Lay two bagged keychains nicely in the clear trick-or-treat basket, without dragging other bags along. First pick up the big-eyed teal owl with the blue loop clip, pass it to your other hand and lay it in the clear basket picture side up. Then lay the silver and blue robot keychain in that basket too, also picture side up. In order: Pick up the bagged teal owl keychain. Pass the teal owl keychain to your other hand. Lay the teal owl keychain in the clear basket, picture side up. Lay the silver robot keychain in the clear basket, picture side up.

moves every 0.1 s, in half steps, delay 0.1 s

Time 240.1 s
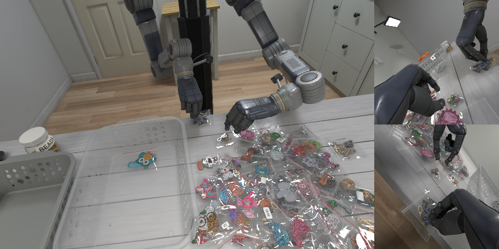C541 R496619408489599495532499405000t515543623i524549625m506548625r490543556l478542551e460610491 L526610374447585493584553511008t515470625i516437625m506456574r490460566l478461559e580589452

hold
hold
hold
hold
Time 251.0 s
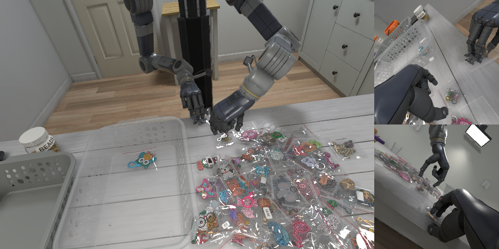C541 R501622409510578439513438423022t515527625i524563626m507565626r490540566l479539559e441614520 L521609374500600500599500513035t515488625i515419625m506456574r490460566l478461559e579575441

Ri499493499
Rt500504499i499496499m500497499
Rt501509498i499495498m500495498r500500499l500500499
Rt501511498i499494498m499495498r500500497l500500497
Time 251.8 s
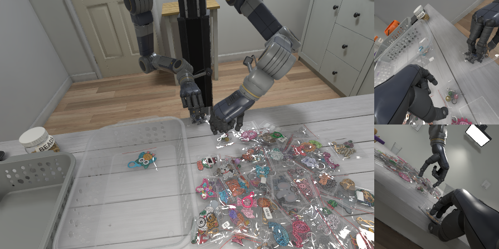C541 R501622410510578439513438423014t515531624i524560626m506562625r490540562l479540556e441614520 L521609374500600500599500513035t515488625i515419625m506456574r490460566l478461559e579575441

R499492506r500501498
R499490506
R501490504r500501499
R501490504
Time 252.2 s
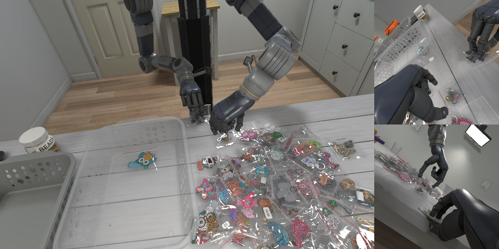C541 R501620410510579439513438423008t516534623i523556625m506559624r490541560l478541555e441614520 L521609374500600500599500513035t515488625i515419625m506456574r490460566l478461559e579575441

R498490504
R498490504t500503500i500499500m500499500l501500499
R498492504t500504500i500498500m500498500r500501499
R499492506t500502500r500501498l500501498
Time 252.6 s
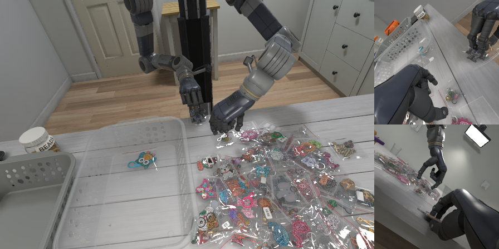C541 R501618411510579439513438423005t516537623i523556625m506559624r490541560l479541554e441614520 L521609374500600500599500513035t515488625i515419625m506456574r490460566l478461559e579575441

R499492506t500499501i500499500
R499492506t500499500
Ri500498500r500500501l500499501
R500496503t500501500
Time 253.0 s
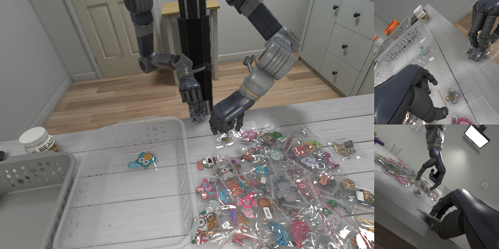C541 R501617411510579439513438423004t516537623i524555625m506558624r490542558l478541553e440614520 L521609374500600500599500513035t515488625i515419625m506456574r490460566l478461559e579575441

hold
Rm501499501
Rt500502500l501500500
Ri499498499
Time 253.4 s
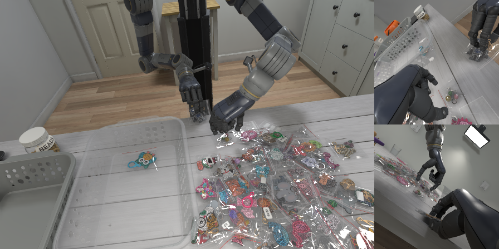C541 R501617412510579439513438423003t516537623i524554625m506557625r490542559l478540554e440614520 L521609374500600500599500513035t515488625i515419625m506456574r490460566l478461559e579575441

Rt500502499m500498499
Rt500502499r500499500
Ri500498500
hold
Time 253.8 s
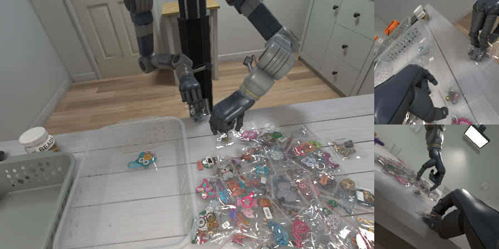C541 R501617412510579439513438423001t515538623i523553625m507556624r490542559l479540554e440614520 L521609374500600500599500513035t515488625i515419625m506456574r490460566l478461559e579575441

hold
hold
hold
hold
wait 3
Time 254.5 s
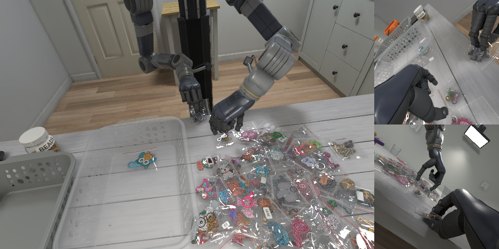C541 R501617412510579439513438423001t515538623i523553625m506556624r490541559l479540554e440614520 L521609374500600500599500513035t515488625i515419625m506456574r490460566l478461559e579575441

hold
hold
hold
hold
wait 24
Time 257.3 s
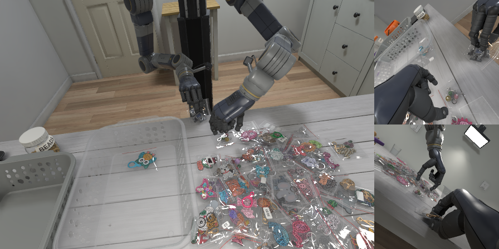C541 R501617412510579439513438423001t515538623i523553625m506556624r490541559l479540554e440614520 L521609374500600500599500513035t515488625i515419625m506456574r490460566l478461559e579575441

hold
hold
hold
hold
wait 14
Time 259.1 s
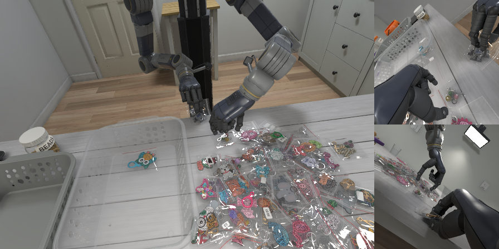C541 R501617412510579439513438423001t515538623i523553625m506556624r490541559l479540554e440614520 L521609374500600500599500513035t515488625i515419625m506456574r490460566l478461559e579575441

hold
hold
hold
hold
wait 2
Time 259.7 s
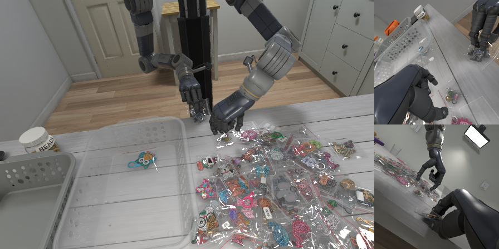C541 R501617412510579439513438423001t515538623i523553625m506556624r490541559l479540554e440614520 L521609374500600500599500513035t515488625i515419625m506456574r490460566l478461559e579575441

hold
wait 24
R497490502502500499500 L498500501500504500500t500499500i500502500
R493480500503500500500 L498502504500512500500t500495500i500504500m500500499r500500499
R486462498506500501500 L496504505500520500500t500499500i500501500m500500499
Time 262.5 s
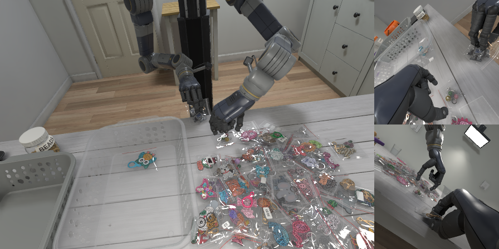C541 R501616412511579439513439422001t515538623i523553625m506556624r490541559l479540554e441614520 L521610374500600500599500512035t515487625i515419625m506456574r490460566l478461559e579575441

R480442497507500500500t500502500 L496506505500528500500m499500500
R477428494508500501500 L495508506500532503500m500500501
R471420491508500501500 L495510506500534503500
R467418481508500501500 L495508506500536500500r500500501
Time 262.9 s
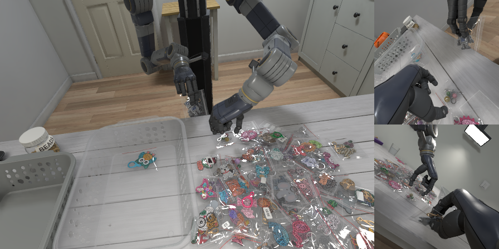C541 R497605411510582444514443419001t515538623i523553625m506556624r490541559l479540554e444614515 L520611374499600500600501492033t515486625i515420625m506456574r490460566l478461559e575573438

R462420470t500503499m500499500 L496508508500536500500
R458424461503500500500 L494510509500534500500
R452428453 L495510506500534500500
R452432446e540478418 L496508505500530500500
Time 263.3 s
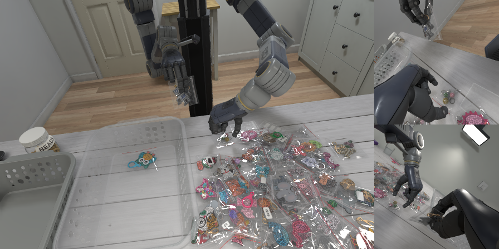C541 R489587404509585447514447417001t515538623i523553625m507555624r490541559l479540554e453613502 L519614375498600500594502465033t515486625i515420625m506456575r490460566l478461559e569568434

R455442439 L496510505500522500500
R461456430i500498499 L498516504500512500500
R464472420500502500500t501504499i499497499m500498500 L499522506
R468486413501504502500t501505499r500501499l500501499 L501518504500502500500
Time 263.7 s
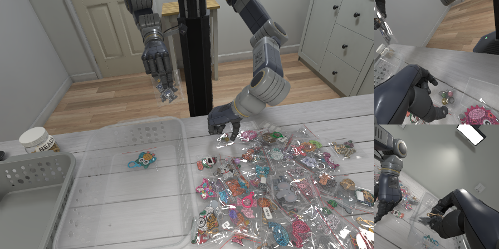C541 R479575390510585448514447416001t515538623i524553625m507555624r490541559l479540554e460607484 L519617376498600501586502450033t515486625i515420625m506456575r490460566l478461559e563565431

R472496407t501506498i499496499m499497499r500501498l500501498 L500510503
R472500405500504500500t501508497i499495498m499496498 L498502501499498498500
R474500404t501509497i499494498r499501498 L500502503499492498500
R474500404l500500499 L500500500500484500500e518504505
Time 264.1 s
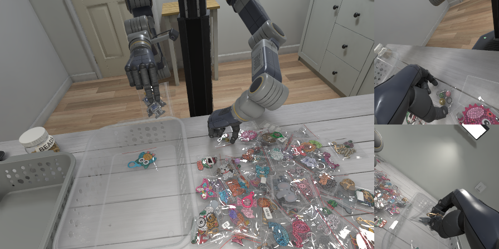C541 R472573369508586449513448415000t515539623i523553625m506554624r490542558l478541552e461599470 L519619376499600501586502449033t515486625i515420625m506456575r490460566l478461559e562566431

R474502404500504500500 L500500497501478502500
R474502404 L500500497501472502500t501500500
R474502404r500500499 L499502498500468500500
R472502405498504501500 L500500497500466500500
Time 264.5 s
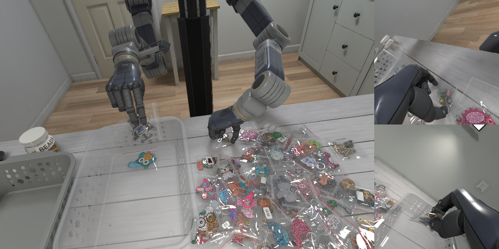C541 R466573347507586450511449414000t515539623i524553626m506554624r490543556l478541551e459589457 L518619375498600501593502463032t514486625i515420625m506456575r490460566l478461559e567568433

R474502408 L500500497500466500500t501501500
R480500423500502500500 L500500497500466500500
R485500444500502500500 L500500497500468500500
R490502468 L499500498500468503500t501502500
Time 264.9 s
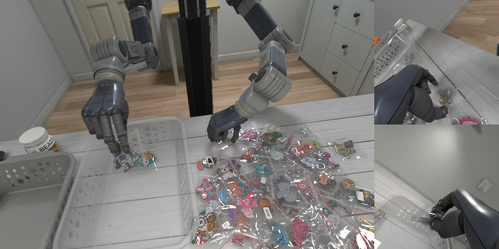C541 R461574327506587451510450414000t515539623i524553626m506554624r490543556l478541551e455573446 L519619373499600500599501488032t515485624i515420625m506456575r490460566l478461559e573574437

R495502486 L499500498498470501500
R499500496t501507498 L499500498500478500500
Rt500504499i499496499m500499500 L499500498500486500500
Rt500503500i499497499r500500501l501500501 L498494501500492500500
